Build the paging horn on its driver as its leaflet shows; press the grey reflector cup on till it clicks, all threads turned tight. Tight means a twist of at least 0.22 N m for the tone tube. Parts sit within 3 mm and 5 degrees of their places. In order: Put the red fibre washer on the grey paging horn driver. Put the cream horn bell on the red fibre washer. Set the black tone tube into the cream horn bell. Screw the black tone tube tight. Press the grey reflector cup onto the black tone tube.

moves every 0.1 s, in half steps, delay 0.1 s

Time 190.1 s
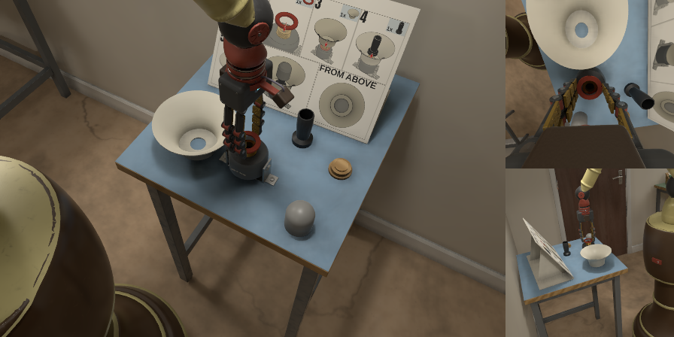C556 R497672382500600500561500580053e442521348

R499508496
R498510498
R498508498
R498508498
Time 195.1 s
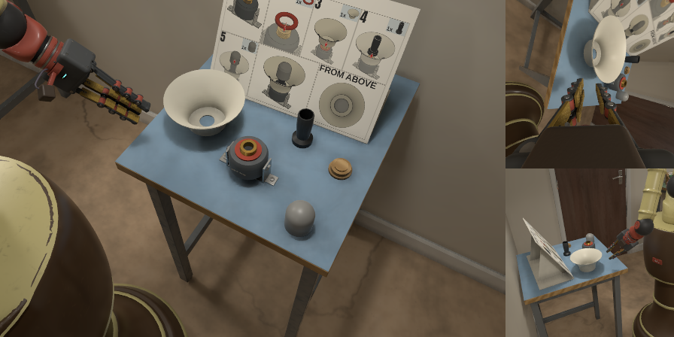C556 R440673400571570495570429494026e389534351

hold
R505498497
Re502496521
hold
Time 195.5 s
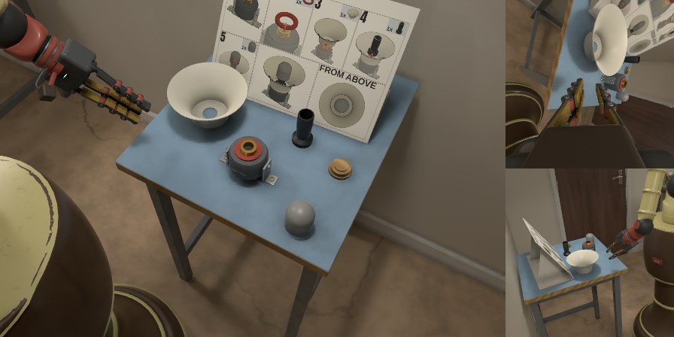C556 R440673400571570495570429494026e389534351

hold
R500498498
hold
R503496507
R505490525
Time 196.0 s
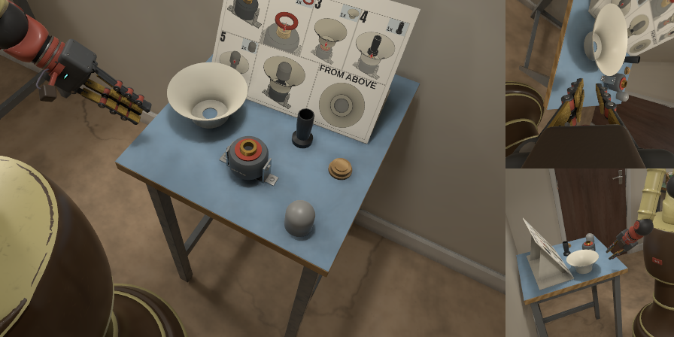C556 R440673400571571495570429494026e389534352

R508486551
R512488574
R519494581
R522500574
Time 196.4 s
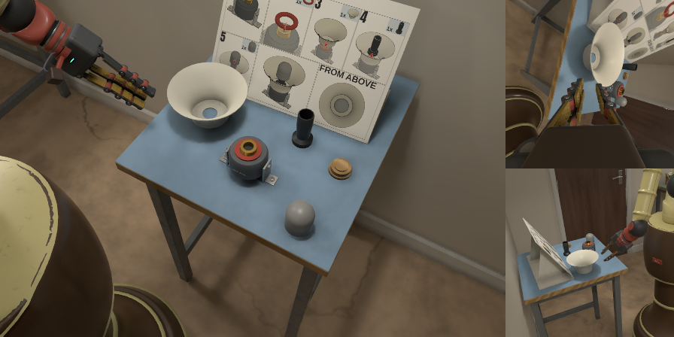C556 R442671412571571494570429494026e390535357

R524506554500500500500
R518508534
R511508516
R505504505
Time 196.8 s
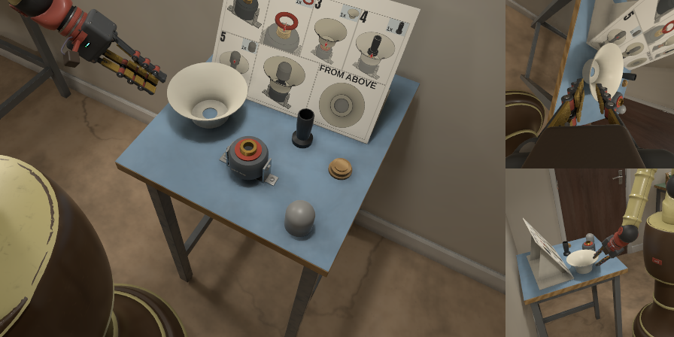C556 R446673422571571493570429494026e392539366

hold
hold
R513508496
R523518496
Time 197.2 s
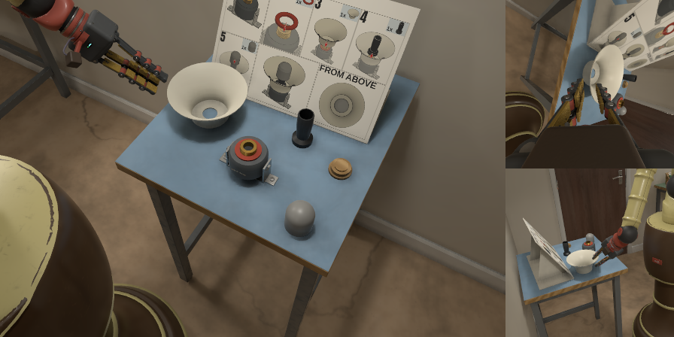C556 R446674423571571494570429494026e392539367

R532528494
R531528496502500500474
R525524495
R517514495
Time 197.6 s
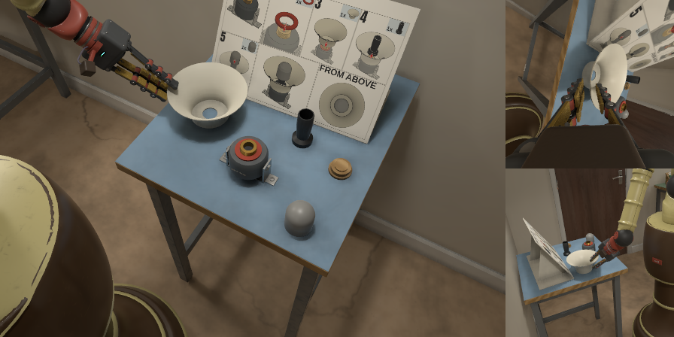C556 R452680423570571494570429494026e395543369

R509506496
hold
hold
hold
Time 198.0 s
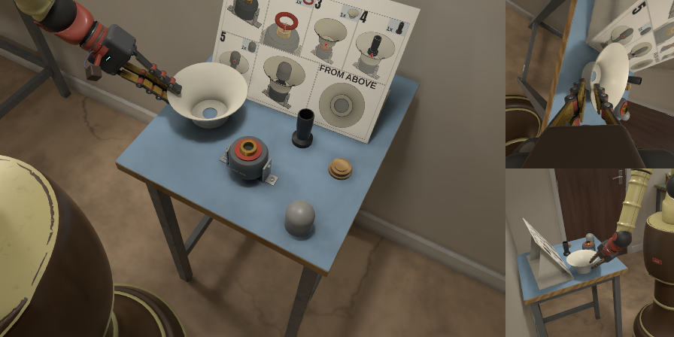C556 R454681422571571495570429494013e396545370

hold
hold
hold
R503476496
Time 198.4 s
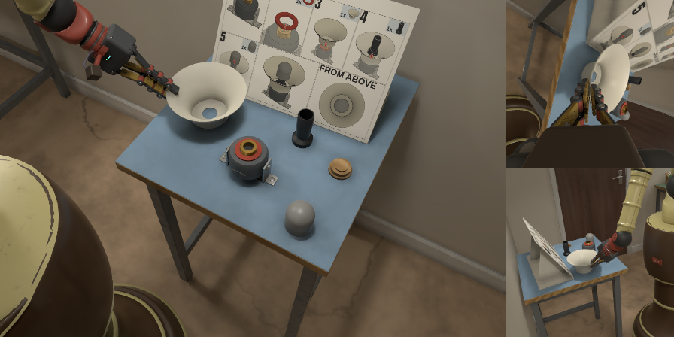C556 R454681422571571494570429494002e396545370

R506450491
R517422475500500500500
R530412453
R541412437498500500500
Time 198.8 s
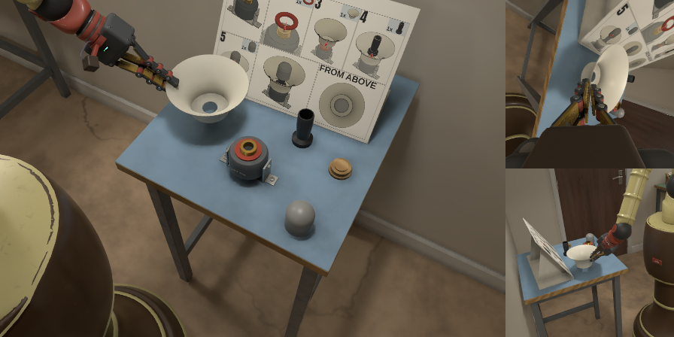C556 R456671419570571495571430494002e396538364

R547420426
R551434416496502499500
R554448411
R557464405496502497500
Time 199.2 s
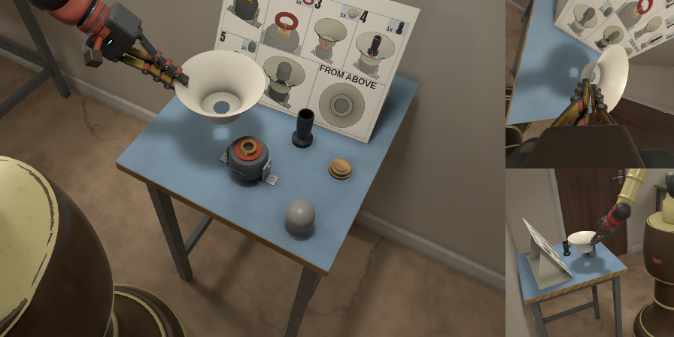C556 R464657404569572495572431495002e397526348

R559476406
R553494415
R544504431
R529516457
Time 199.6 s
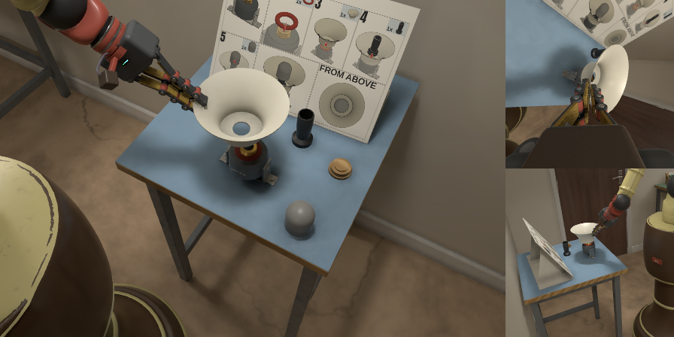C556 R475654387569572494572430495002e398522335

R515520476
R505514493
hold
hold
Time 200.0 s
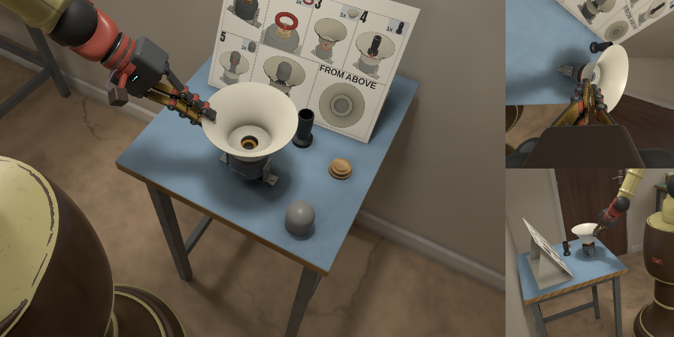C556 R478658383570571493571430495002e399524334

hold
R499496496
R498498498498500500500
R498500500498500498500
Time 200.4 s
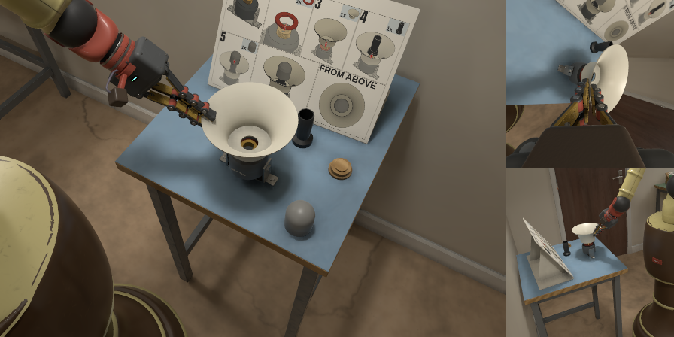C556 R478658383570571493571430495002e399524334

R496504501498500498500
R496506499498500498500
R496506499498500498500
R498506500
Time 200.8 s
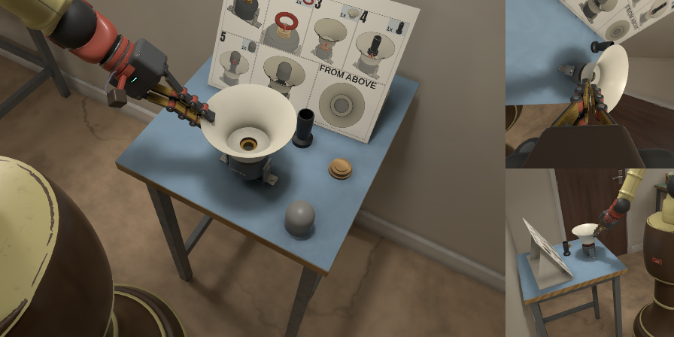C556 R478659383570571492570429496002e399525335

R498508500
R498508498
R498508498
R498508498
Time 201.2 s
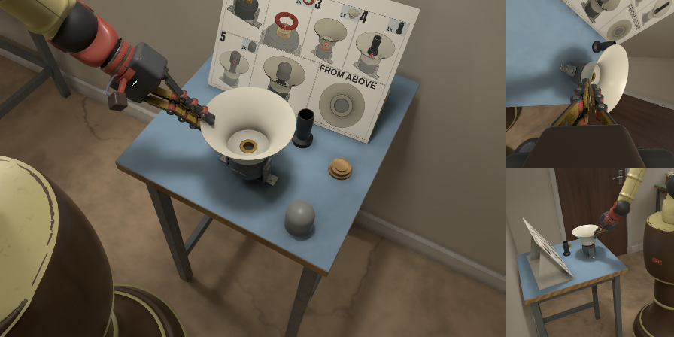C556 R477661383571570492570429497002e400527337

R500506498
R500504498
hold
R498498498
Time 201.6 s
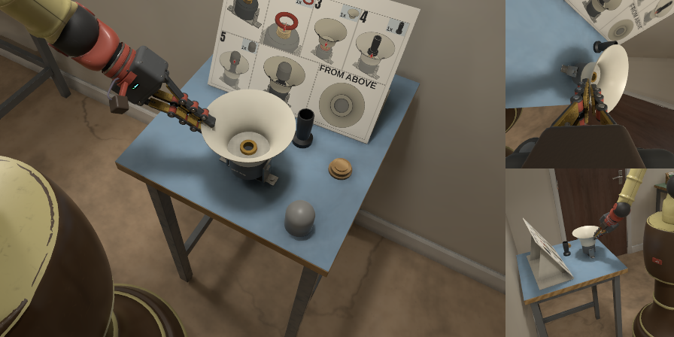C556 R477663383571570492570429497002e400528338

hold
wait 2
R498498498500500502512
hold
R500498498500500500500
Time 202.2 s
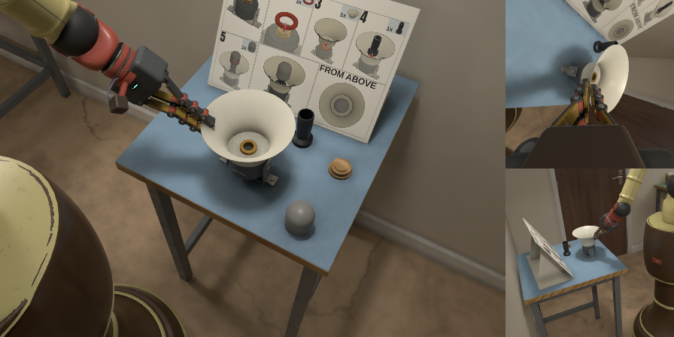C556 R477663383571570492570429497002e400528338

R500498498
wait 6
R498498498
hold
hold
hold
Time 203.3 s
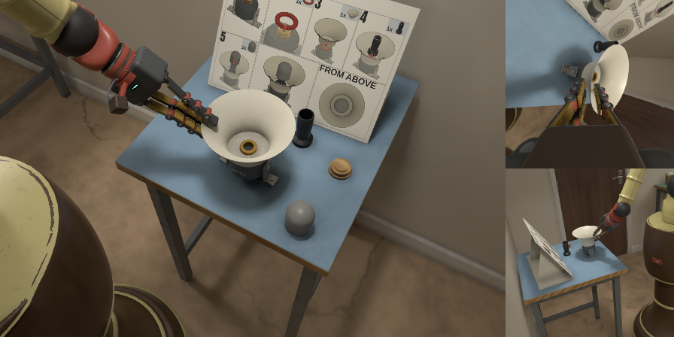C556 R477663383571570492570429497018e400528338

R482480500
R467462504500500502536
R458440514503502507500
R471432525504506513500
R506432544504508519500
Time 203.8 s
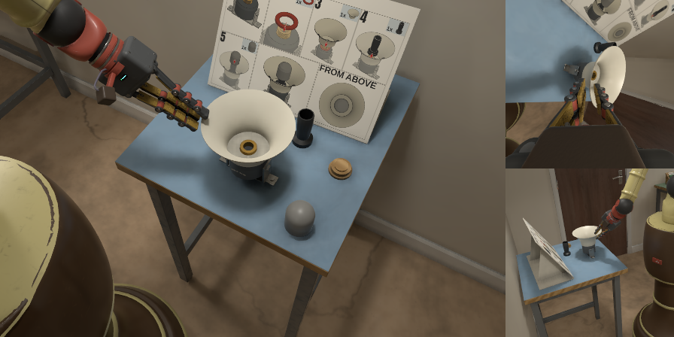C556 R472657384570571492571430496019e397523335

R544444558505510525500
R579458564506512530500
R596472560508512530500
R605484549510512531500
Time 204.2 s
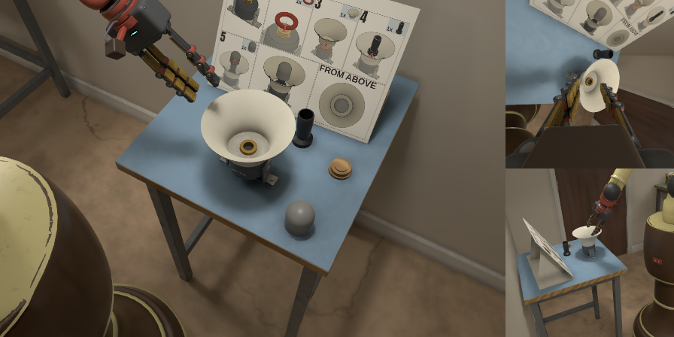C556 R478646395557582491581442489050e402515339

R604492541510512533500
R606498533510512533500
R608508529510510533500
R608520521510510531500
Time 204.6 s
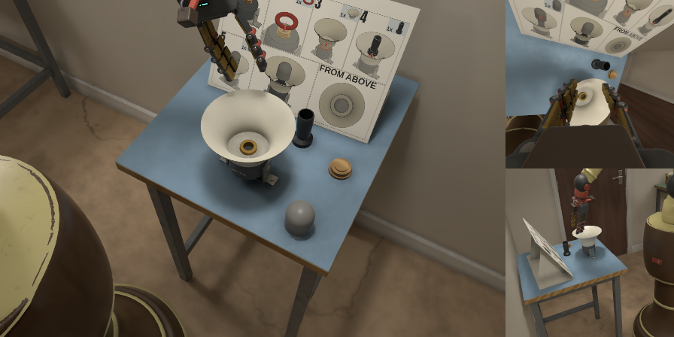C556 R499645404536593492590463478054e419514350

R604532512511510529500
R594546498509512528500
R581556483507510526500
R556562472506508520500
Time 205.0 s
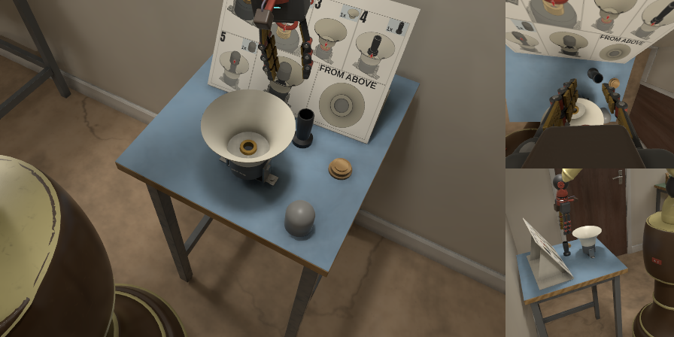C556 R520651407514599496594485469054e442524357

R530560469507506516500
R509548475504504509500
R501532486503502505500
R497516495502502502500
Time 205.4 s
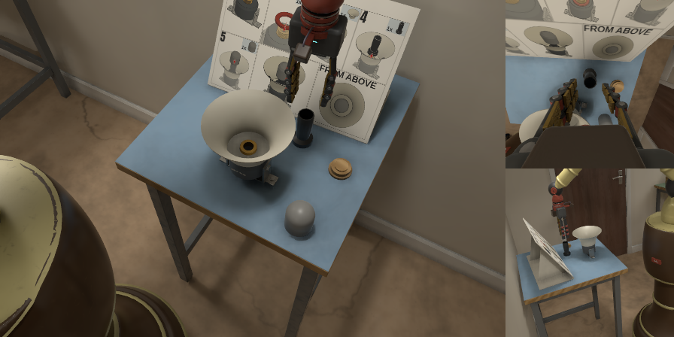C556 R529664402501600499593499464054e455534357

hold
hold
hold
hold
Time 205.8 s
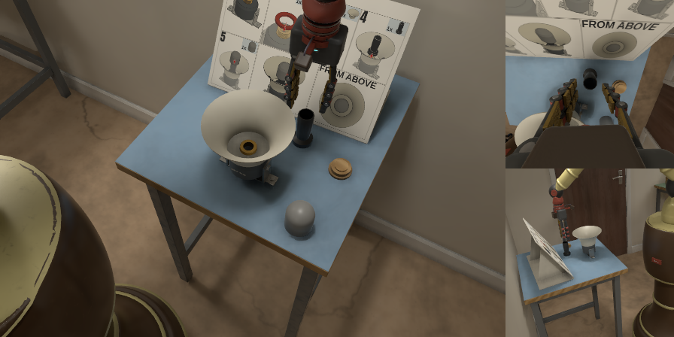C556 R529666402500600500593500463054e456536357

hold
hold
R494496499
hold
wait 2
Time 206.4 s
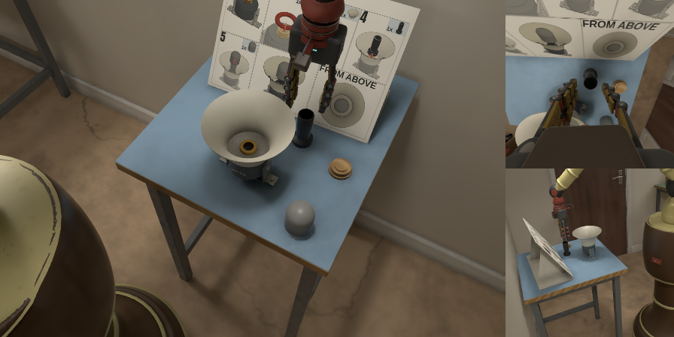C556 R528666402500600500593500463054e456535357

R499514496
R501534496
R499552496
R500550498500500498460
R496542497500500498460
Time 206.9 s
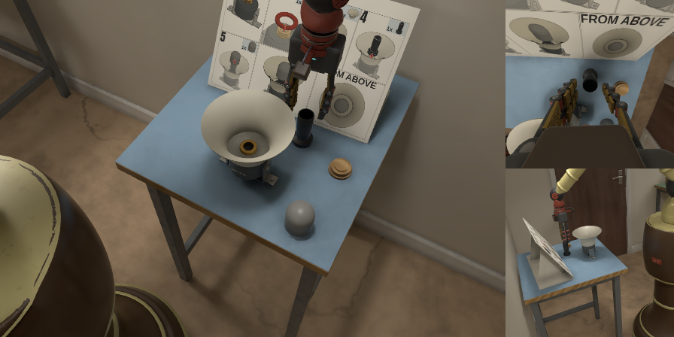C556 R529672402499600500593500463054e458539358

R498526500500500498460
R496512499
hold
R498496498
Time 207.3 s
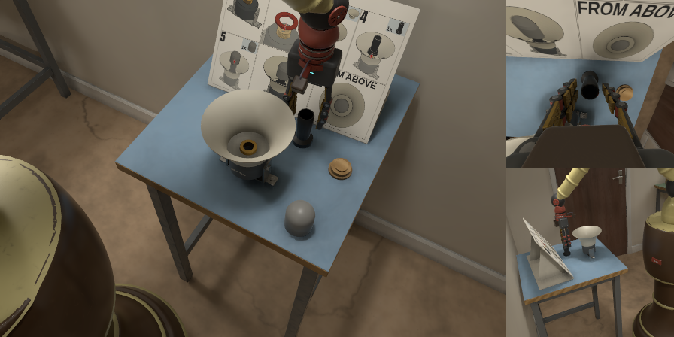C556 R529680402500600500593500463054e460543360

hold
hold
R498496500500500500462
hold
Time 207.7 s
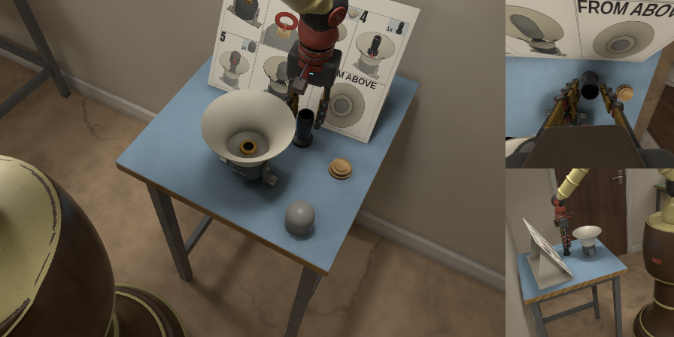C556 R529680402500600500593500463040e460543359

hold
hold
R498472498500496500500
R498446500500492500500
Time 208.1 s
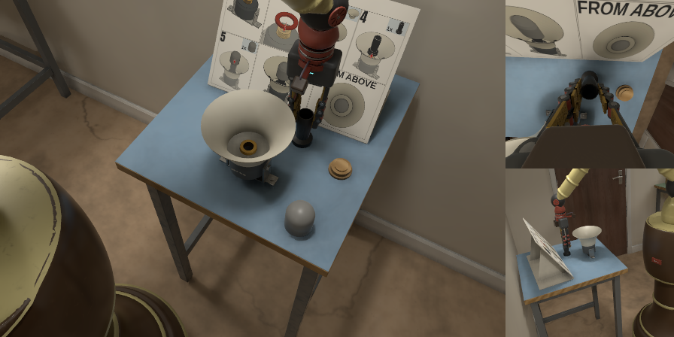C556 R529680402500600500593500463034e460543360

R499412506500486500500
R496396509500482500500
R493382513500476500500
R489380512500472500500
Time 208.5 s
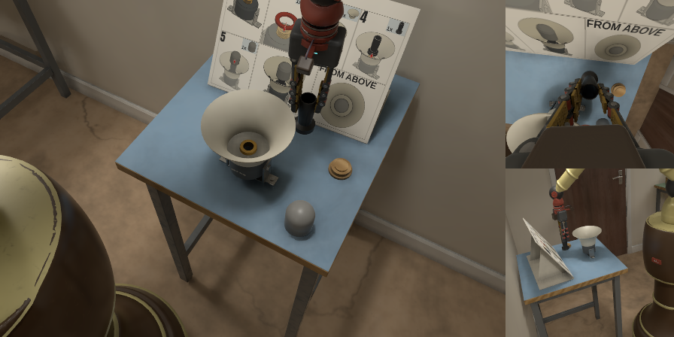C556 R529665403500600500596500471034e456535357

R478382508500470502500
R468388498500470502500
R447404477500470502500
R429426456500468500500
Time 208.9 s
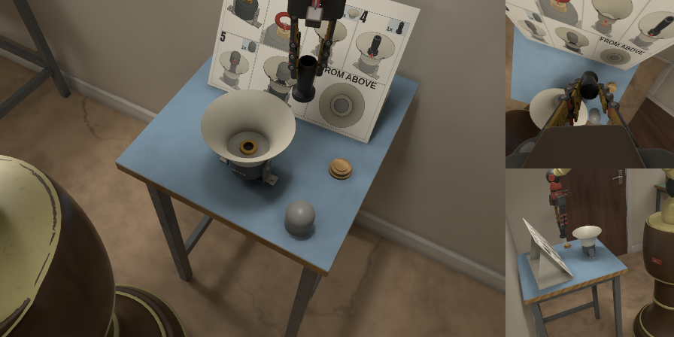C556 R525643405501600500600500491034e447524354

R417460437500468500500
R415492426498470502500
R420524421497472504500
R427542425498474502500
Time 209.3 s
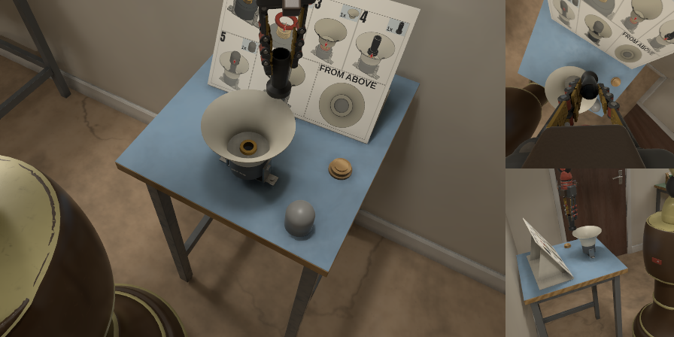C556 R510634394501600501599499512034e433512344

R441554435498476502500
R459558451498480500500
R479564473500488502500
R492566490500494500500
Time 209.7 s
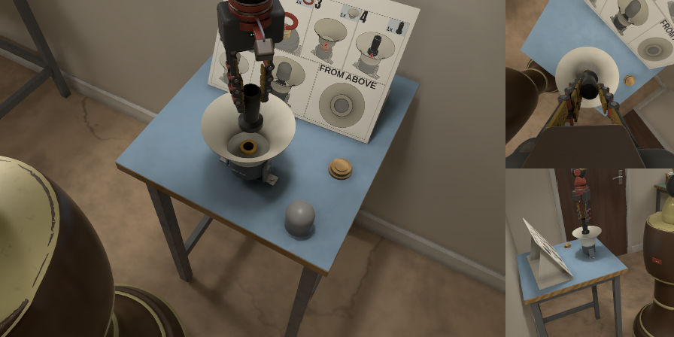C556 R499644381500600500596500529034e428511339

R500554500500496500500
R498536500
R496516497
hold
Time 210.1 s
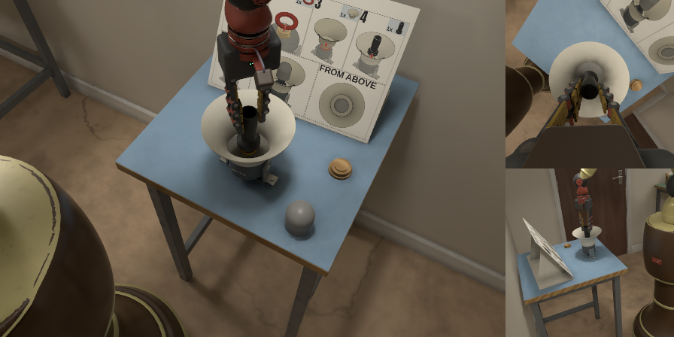C556 R498656381500600500595500532034e433515342

hold
hold
hold
hold
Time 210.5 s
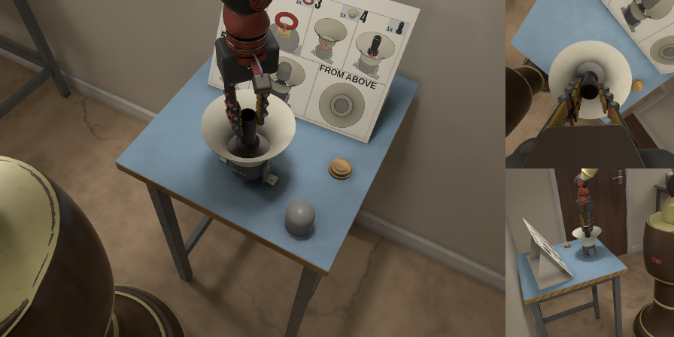C556 R498657380500600500595500532034e433515342

R498496500
R498500500
R498504500
R498506500
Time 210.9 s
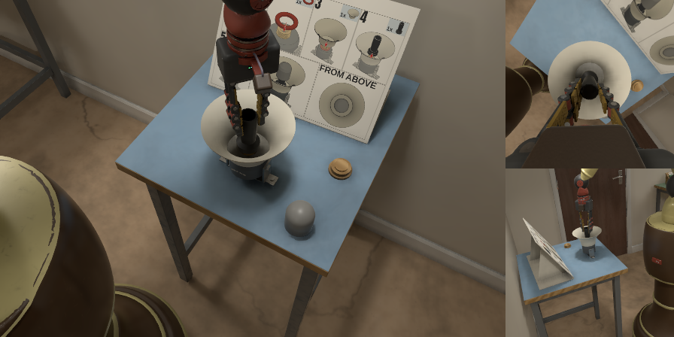C556 R498657380500600500595500532034e433515342

R500506500
R498506500
R496506497e504512503
R496504497
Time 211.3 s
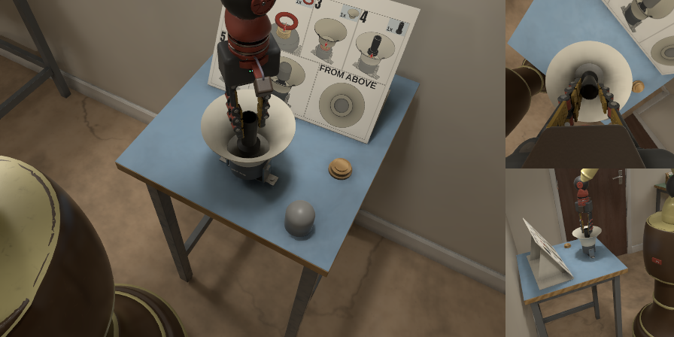C556 R498659381500600500595500532034e434516343

hold
hold
R498502498500548500500
R498502498500594500500
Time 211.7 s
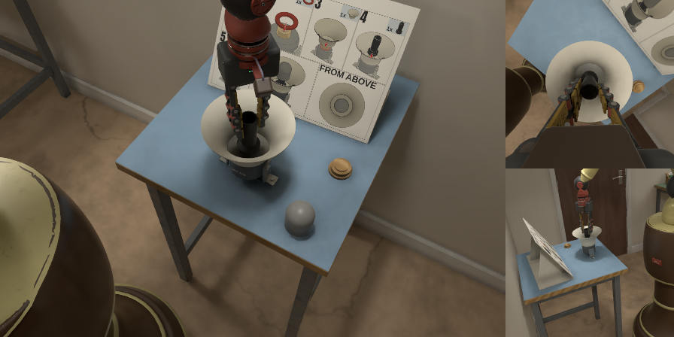C556 R498659381500600500595500531034e434517342

R498502498500620500500
R498502498502622500500
R498500498502624500500
R500500498502624500500
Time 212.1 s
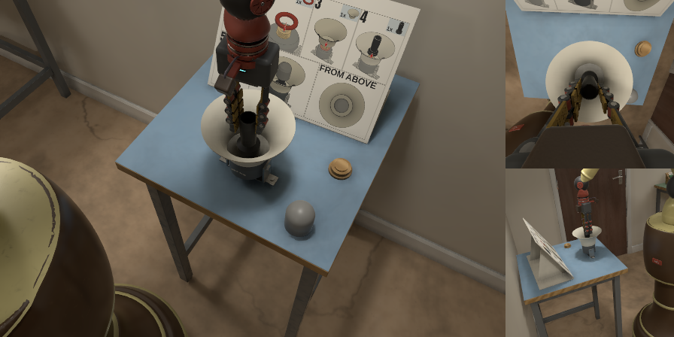C556 R498659381500600500588500453034e434517343

R500500498502624500500
R500500498502624500500
R500500498502624500500
R502500498502624500500
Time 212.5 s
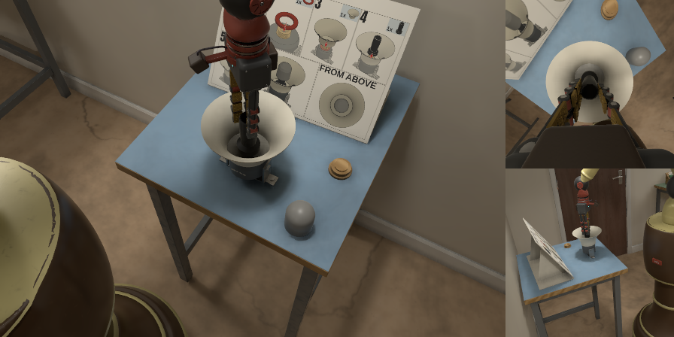C556 R498659381500600500523500403034e434517343

R503498496502624498500
R503498496502622498500
R503498496500622498500
R501498496500624498500
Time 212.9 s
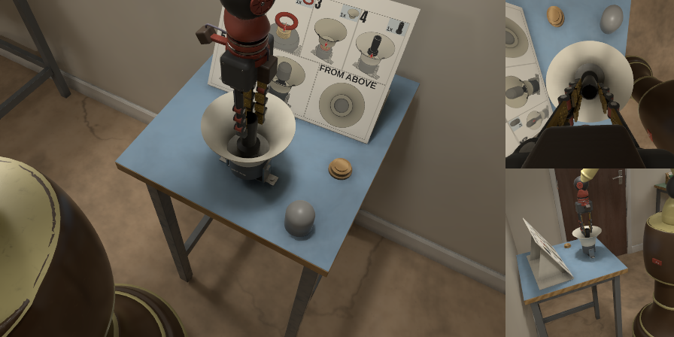C556 R498659381499600500443500418034e434517343

R501498494500624498500
R501498494500624498500
R501498494500624498500
R501496494500624500500
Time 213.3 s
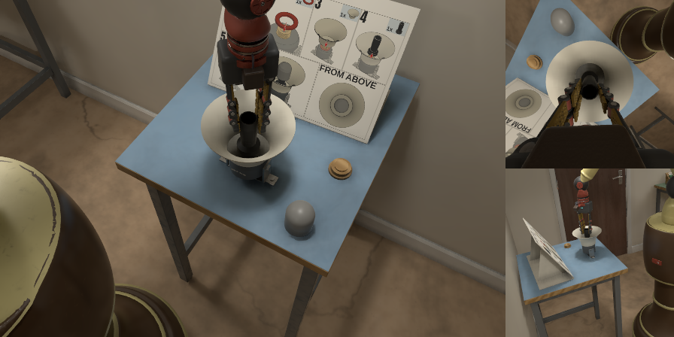C556 R498659381500600500401500488034e434517343

R499496494500622500500
R499496494500616500510
R499496494500586500500
R499496494500552500500
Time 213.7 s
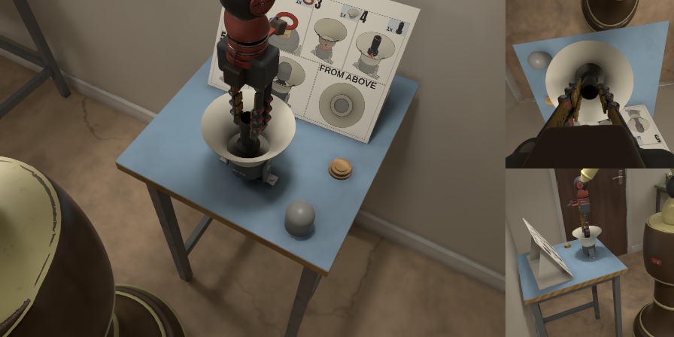C556 R498659381500600500423500563034e434516343

hold
hold
R496496497500502500500
hold
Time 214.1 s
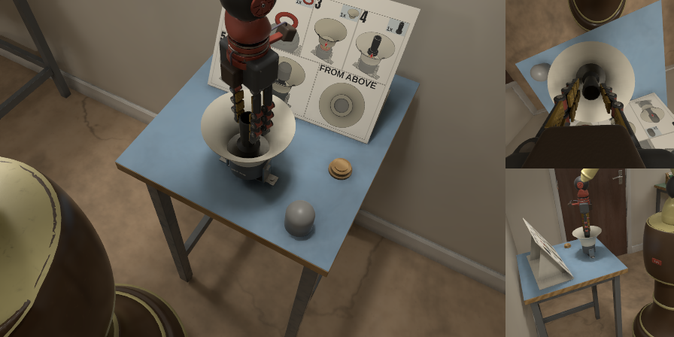C556 R499659380500600500433500574044e434516342

hold
hold
hold
hold
R498498498500450500500
